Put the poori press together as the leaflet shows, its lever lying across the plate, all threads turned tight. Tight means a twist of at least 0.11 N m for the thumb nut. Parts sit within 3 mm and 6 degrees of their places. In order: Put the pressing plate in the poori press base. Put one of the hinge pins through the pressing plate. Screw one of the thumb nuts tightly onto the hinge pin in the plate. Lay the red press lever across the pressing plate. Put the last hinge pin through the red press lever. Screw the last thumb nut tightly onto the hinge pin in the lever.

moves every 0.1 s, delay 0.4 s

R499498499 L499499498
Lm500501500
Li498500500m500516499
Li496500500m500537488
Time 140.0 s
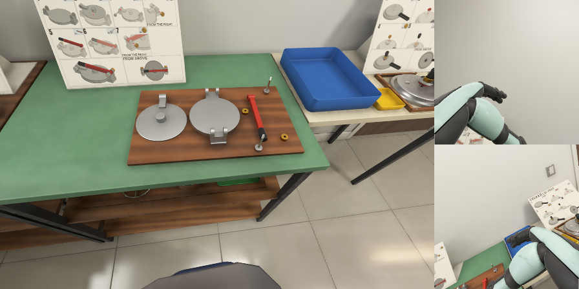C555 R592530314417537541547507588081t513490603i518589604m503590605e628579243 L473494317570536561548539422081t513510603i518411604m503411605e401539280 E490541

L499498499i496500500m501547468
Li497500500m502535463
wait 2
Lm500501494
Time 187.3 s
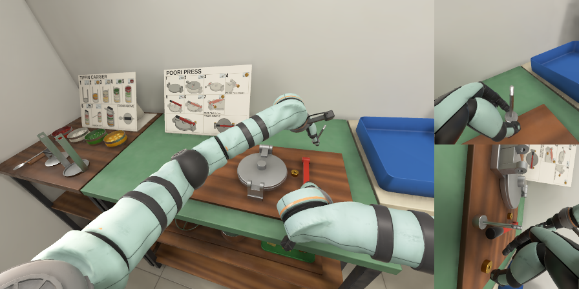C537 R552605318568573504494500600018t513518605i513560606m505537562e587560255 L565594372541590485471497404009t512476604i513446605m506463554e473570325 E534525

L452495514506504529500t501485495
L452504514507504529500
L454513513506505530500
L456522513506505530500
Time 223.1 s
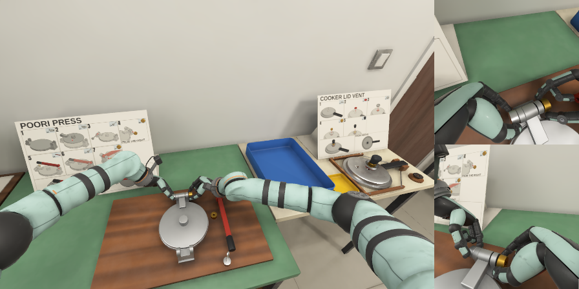C539 R480639352429568482479504598010t513523604i513555606m505536562e580591306 L463640350569558457514431429013t513479604i513444605m506464562e412577283 E487533

R501500505464501491500m500500497e471483515 L499498493536500507500t500487497i501511497
R501500504463500492500t501512497e464496509 L502499493536501506500m500500497e477522472
R501500503465499493500t500508498i500495499m500500499 L503499493535501506500t499493498i501507498m500500499e487547463
R500500501470499494500t500502500i500499500m500500501 L502499495531500505500t499500500i501502500m500500501e497553462
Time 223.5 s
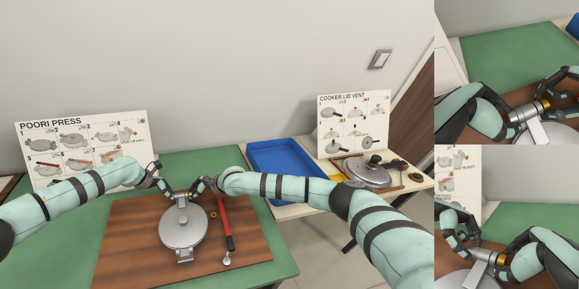C539 R480640353432565467481528594007t513525604i514553604m506537559e578586310 L463640350565571473518451415009t514477604i513447605m506463561e407577280 E487533

R500499500477500495500t501500500i500501500m500500502 L501500496523499504500t500502500i501501499
R500499498488500498500t501500500 L500500498512499502500t500502500i501500499
hold
L501499499i500501500
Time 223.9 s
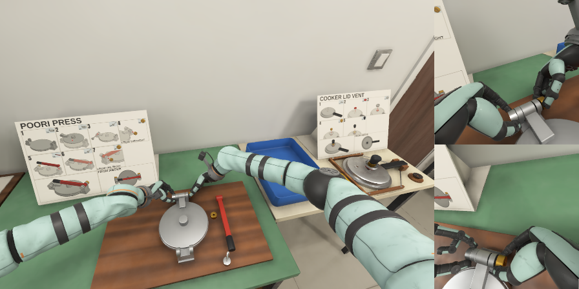C539 R480640354438546437487574567008t512524604i514553604m506537557e564581315 L464639349557581513519502402008t515475604i513446605m506463559e396585268 E487533

L501499498501500500500
hold
Rt501501499 Lt500499500i500502500
hold
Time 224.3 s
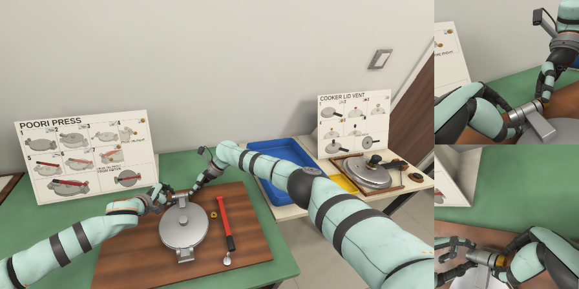C539 R480640353439537430489583554010t513523604i514555604m506537559e554581315 L464639349555580526519518404011t515478604i514445605m506463560e397596259 E487533

R501498497508499501500t500502499 L500498500492500498500
R501498496518499503500i500498500 L499498501481500496500i500502499
R502497496527500505500 L499499502472500495500i500503499
R503497496534500507500 L498499504466500494500e511455538
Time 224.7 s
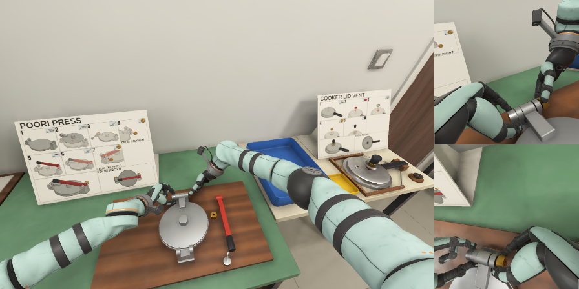C539 R480640354439538430489583554010t513523604i514555604m506537559e554581315 L464639349555579526519519404011t515478604i513445605m506463560e397596259 E487533

R502497496537500508500 L497498505463499494500e522473531
R501497494536500508500e527511489 L499498504464500493500e532490527
R500497493533499508500t499502500i499500500m500500504e522535476 L501498503466501493500t498500500i499499500m500500502e540498526
R499498495530499507500t500506499i500495499m500500502 L501499502469501494500t499494499i500503499
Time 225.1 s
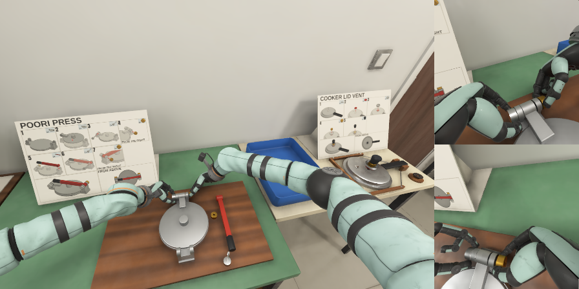C539 R480640353437555445485561578010t513523604i514554605m506537559e565581315 L464640349560580501520486403011t515477604i513446605m506463560e396585268 E487533

R501498497522501505500t500510498i500490497m500500499 L501499500478501495500t500489498i501508498m500500499
R501499499502501501500t500511497i501489497 L501497498498500500500t501486497i502511497m500500497
R499500501483501497500t500511497i501488496m500500497 L501497496518500505500t501490498i502509498
R498500502471501494500t501511497m500500497 L499497494529500506500t501495499i501506499m500500497
